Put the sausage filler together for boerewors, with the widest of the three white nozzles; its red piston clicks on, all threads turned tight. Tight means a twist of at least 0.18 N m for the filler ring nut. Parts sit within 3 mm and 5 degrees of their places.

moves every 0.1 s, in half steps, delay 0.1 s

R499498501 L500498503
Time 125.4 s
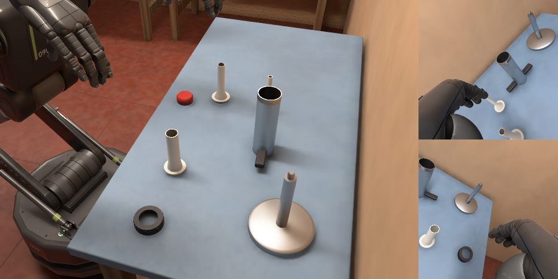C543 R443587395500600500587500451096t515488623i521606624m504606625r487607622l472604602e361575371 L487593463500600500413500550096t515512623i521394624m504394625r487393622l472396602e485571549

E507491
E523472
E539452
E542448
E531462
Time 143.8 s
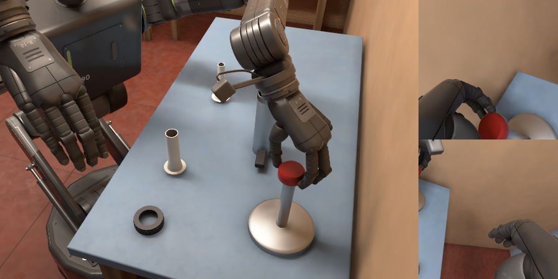C543 R452587352500600500571500430096t515488623i521606624m504606625r487607622l472604602e367575351 L533621364499600500428499570043t515484624i524426626m506427626r490457556l478459551e526581460

Lt500508500i500491500m500490500r500502503l500501501
Lt500505500r501503504l501502505
L500486503t500502500m500494499r500502506l500501504
L501466501499502499500l500501503
L511460491r500500502l500500502
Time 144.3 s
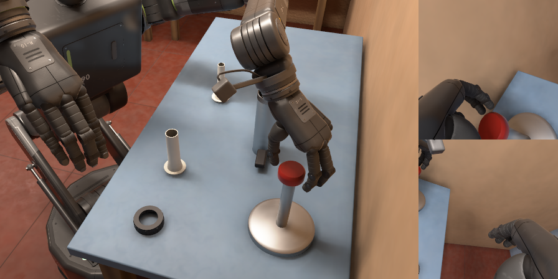C543 R452587352500600500571500429096t515488623i521606624m504606625r487607622l472604602e367575351 L533620364499600500428499570058t515490624i524418626m506417626r490460560l478460555e526580460

L525472479500502500500r500500502
L531492472r500500502l501500502
L527506473r500500502
L518516484r500500502l500500502
L510520495r500500502l500500502
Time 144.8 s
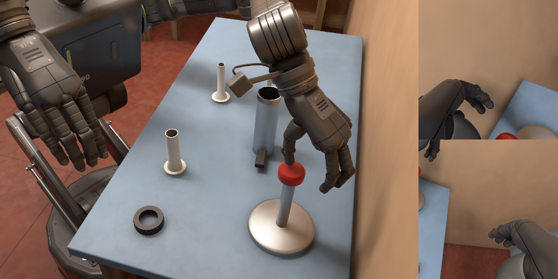C543 R452587352500600500571500429096t515488623i521606624m504606625r487607622l472604602e367575351 L538616358499600501429499571058t515490624i524417626m506417625r490460564l479461558e522581455

L503524503
L500536503t500498500
L501538501t500497500
L501540501t500498501
hold
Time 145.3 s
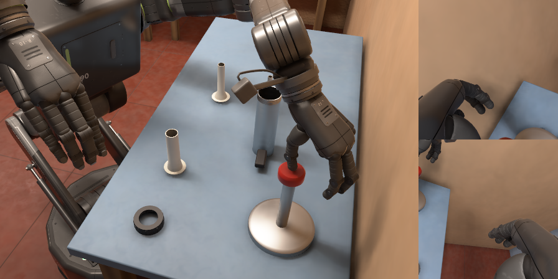C543 R451587353500600500571500430096t515488623i521606624m504606625r487607622l472604602e367575351 L539617358498600500429499571058t515490623i524417626m506417625r490460566l478461560e522583453

hold
hold
L501520501500498497500t501505501i500494499m500495500
L500500503500496500500t501508501i500493499m500493500e499490507
L500470503497498497500t501510501
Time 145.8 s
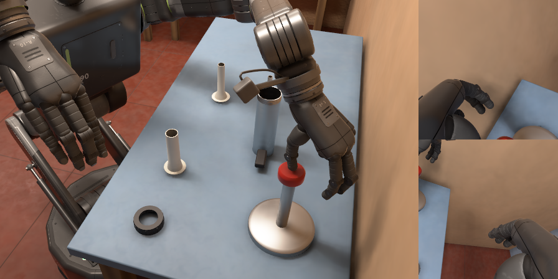C543 R452587352500600500571500429096t515488623i521606624m504606625r487607622l472604602e367575351 L539617358496600502429496570060t515489624i524414625m506414625r490460566l478461560e521582452

L498440509497502494500t501510501i500498500
L492420533497500494500t500503500
L487430561497496497500t500499499
L488454584499492499500
L489476598500492500500e539474585
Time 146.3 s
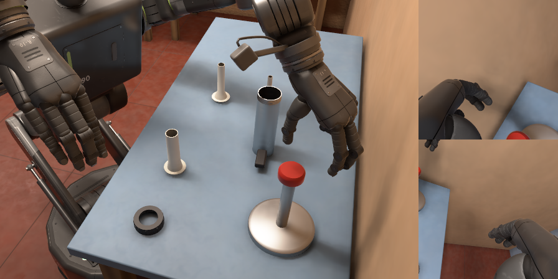C543 R452587352500600500571500429096t515488623i521606624m504606625r487607622l472604602e367575351 L538605363498600500428498569073t516498625i524410625m506410625r490460566l478461560e522576458

L486492604500492500500
L483500604500492500500
L483504604503492500500
L485510605503492500500
L485516603501492501500e521502587
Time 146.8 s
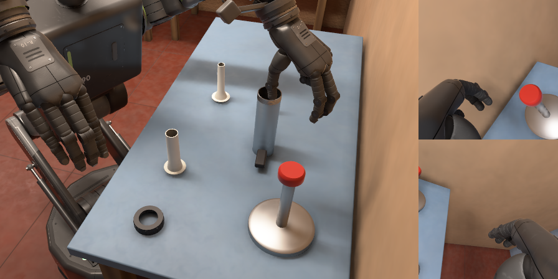C543 R452587352500600500571500429096t515488623i521606624m504606625r487607622l472604602e367575351 L534602389499600500423499564072t516497624i524410625m506410625r490460566l478461560e531572481

L485522603501492501500e518508584
L486528598503492500500e516516580
L486536590501494499500e515524573
L490542567500494500500e509522555
L493542543501496501500
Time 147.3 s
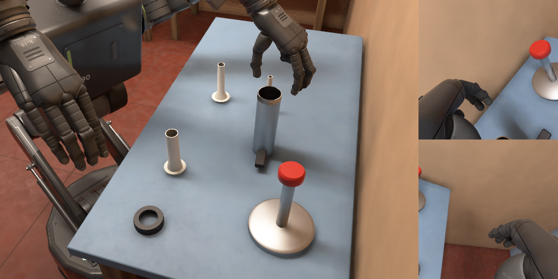C543 R452587352500600500571500429096t515488623i521606624m504606625r487607622l472604602e367575351 L530609414500600500419500559072t516497624i524410625m506410625r490460566l478461560e536575503

L497526519
hold
hold
hold
hold
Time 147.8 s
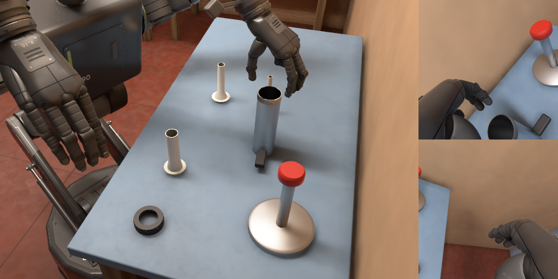C543 R452587352500600500571500429096t515488623i521606624m504606625r487607622l472604602e367575351 L529615420500600500418499557072t516497624i524410625m506410625r490460566l478461560e537578508

hold
L497520503t499493500i500506500m500505500
L496542502
L497552503t500493500i500506500m500505500
L499546501499498499500t500494500i500506500m500505500
L499528501i500505500m500505500
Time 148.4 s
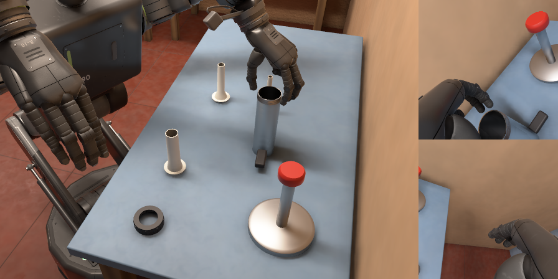C543 R452587352500600500571500429096t515488623i521606624m504606625r487607622l472604602e367575351 L529623420500600500418499557058t515490624i524417625m506415625r490460566l478461560e539582508

Lt500496500i500505500m500505500
Lt500496500i500505500m500505500
Lt500496500i500505500m500505500
Lt500496500i500499500m500505500
Lt500501500i500499500m500505500
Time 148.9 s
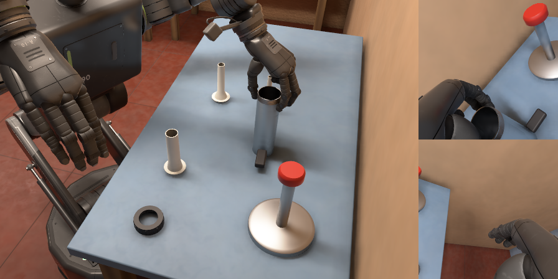C543 R452587352500600500571500429096t515488623i521606624m504606625r487607622l472604602e367575351 L529625420500600500418500557046t515484624i524423625m506423625r490460566l478461560e539582508

Lt500497500i500502500m500501500
Lt501490499i499506500m500504499r500500498l501500498
Lt501482497i499509499m500506498r500500497
Lt501483497m500508497r500500497l501500497
Lt501482497i499510498m500509497r500500497
Lm500509498r500500497l501500498
L499494501r500500497l500500498
